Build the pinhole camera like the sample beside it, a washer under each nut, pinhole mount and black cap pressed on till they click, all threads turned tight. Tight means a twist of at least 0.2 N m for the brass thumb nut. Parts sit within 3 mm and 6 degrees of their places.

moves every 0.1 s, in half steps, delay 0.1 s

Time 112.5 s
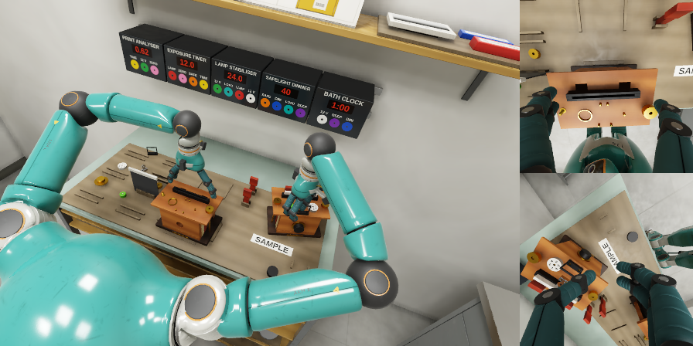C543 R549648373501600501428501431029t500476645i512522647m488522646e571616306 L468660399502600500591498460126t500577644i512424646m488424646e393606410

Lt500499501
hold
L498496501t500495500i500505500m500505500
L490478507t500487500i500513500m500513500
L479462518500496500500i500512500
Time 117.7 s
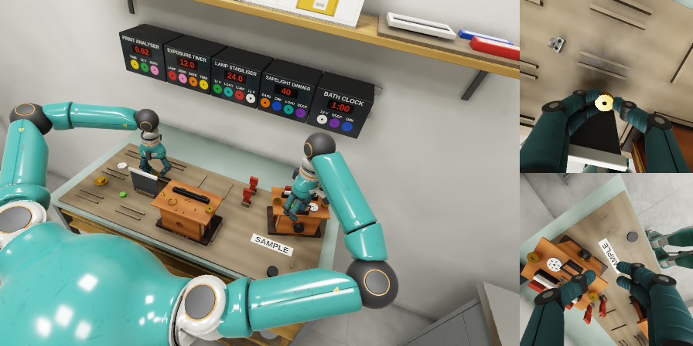C543 R549648373501600501428501431029t500476645i512522647m488522646e571616306 L427681432500600501600500493015t500516644i512484646m488484646e356620410

L512412479500478500500e513456488
L519426466500464500500e514460489
L526448451500452500500e518466491
L531470444500444500500
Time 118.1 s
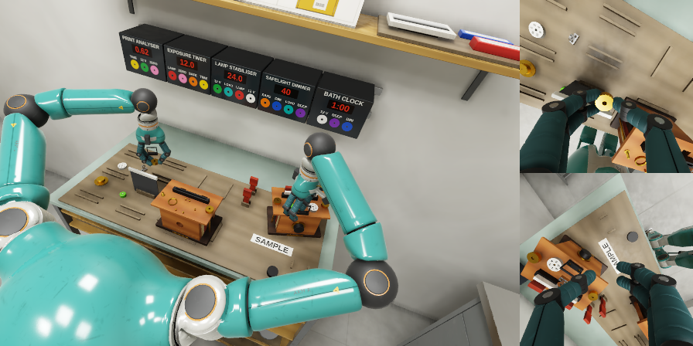C543 R549648373501600501428501431029t500476645i512522647m488522646e571616306 L430663428500600500600500508015t500516644i512484646m488484646e358612408

L531486442498438501500
L533492441498438501500
L533496441500438500500
L533494441500436500500
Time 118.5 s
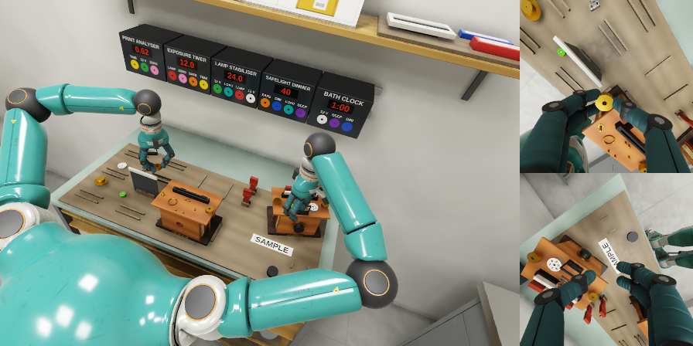C543 R549648373501600501428501431029t500476645i512522647m488522646e571616306 L437658416500600500587500550015t500516644i512484646m488484646e363606407

L532494439499436498500e527468490
L533494441499438498500
L531496442500440500500
L525510454500450500500
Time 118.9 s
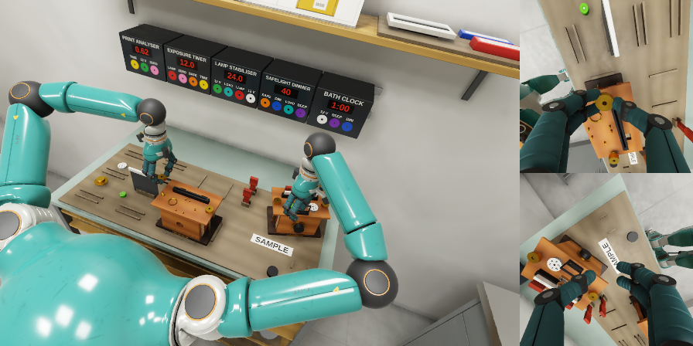C543 R549648373501600501428501431029t500476645i512522647m488522646e571616306 L444657403501600500556499583015t500516644i512484646m488484646e369600405

L514530472499470498500
R500500500 L504534489497486500500
L500518497
hold
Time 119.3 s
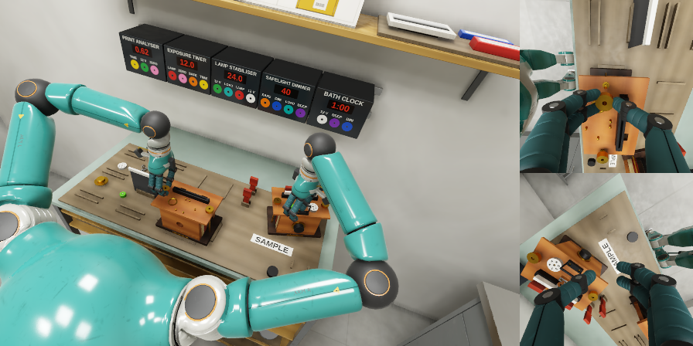C543 R549648373501600501428501431029t500476645i512522647m488522646e571616306 L447662396500600500533500594015t500516644i512484646m488484646e374598405

hold
L500500500
L494502505
L482504509
L480506510
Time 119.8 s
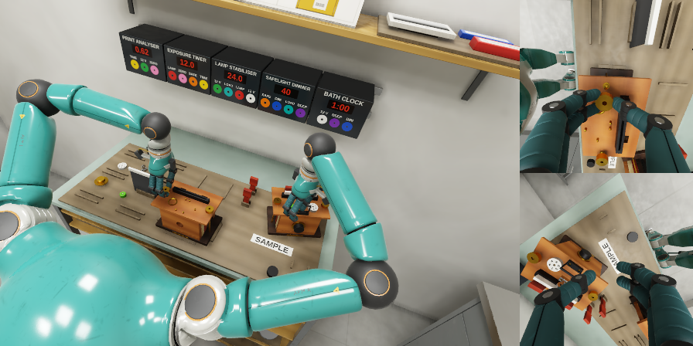C543 R549648373501600501428501431029t500476645i512522647m488522646e571616306 L447662396500600500533500594015t500516644i512484646m488484646e373599405

L488508504
L497506502
L500504500
L500506500
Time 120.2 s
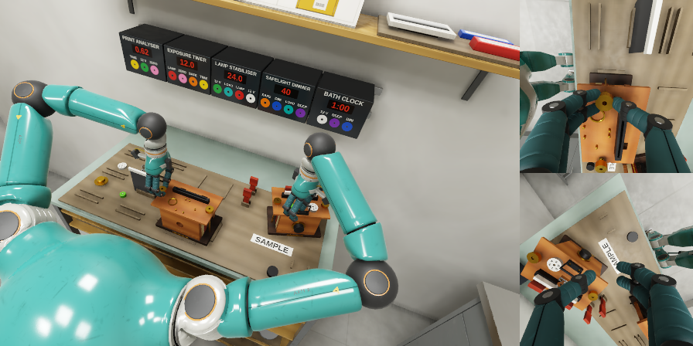C543 R549648373501600501428501431029t500476645i512522647m488522646e571616306 L444664397500600500533500594015t500516644i512484646m488484646e370600405

L500508500
L500510500
L500510500
L500508500
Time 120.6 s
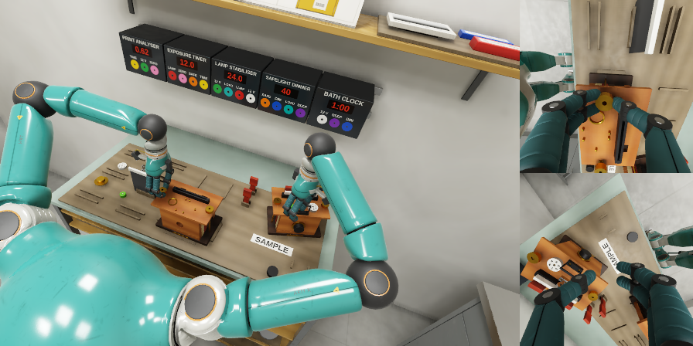C543 R549648373501600501428501431029t500476645i512522647m488522646e571616306 L444665397500600500533500594015t500516644i512484646m488484646e371601406

L500504500
hold
hold
R471502504500478500500t500499500i500501500m500501500
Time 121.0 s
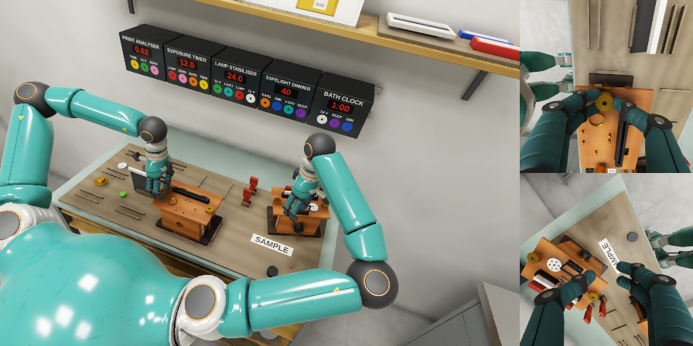C543 R549648373501600501428501431029t500476645i512522647m488522646e571616306 L444666397500600500533500594015t500516644i512484646m488484646e371601406

R440506510500456500500
R414508515498438501500
R400508517498426501500
R395508516500420500500e483486560
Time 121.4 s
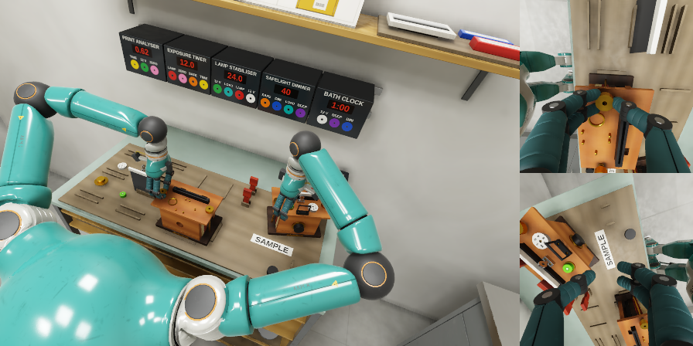C543 R538649375501600501450501414030t500476645i512523647m488523646e570616312 L444666397500600500533500594015t500516645i512484646m488484646e371601406

R393508517501420502500e476484565
R393508517500420500500
R393508517498420501500
R395508516498420501500
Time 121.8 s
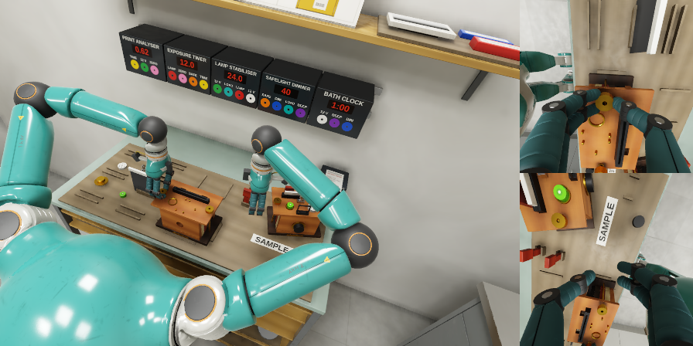C543 R515650378502600501507501400031t500476645i512523647m488523646e565613327 L444666397500600500533500594015t500516645i512484646m488484646e371601406

R395508516500420503500e454498582
R396510518501422502500e449498578
R405514516500428500500e445500573 Le499492496
R436530511500452500500
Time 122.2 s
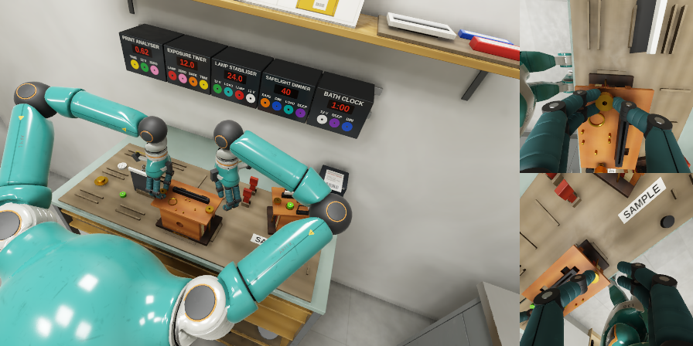C543 R492652382501600501562500422031t500476645i512523647m488523646e555612345 L444666397500600500533500594015t500516644i512484646m488484646e371601406

R471542504501478502500
R493532500
hold
R500500500500500500500 L500500500
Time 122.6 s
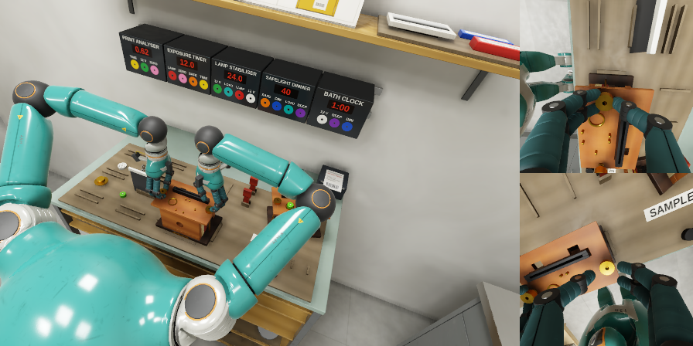C543 R484659383501600501579500438031t500476645i512523647m488523646e550615352 L444666397500600500533500594015t500516644i512484646m488484646e371600405

R500500500
hold
R500506500500496500500
R500512500500490500500 Lt500491497m500510496
R500520500500488500500
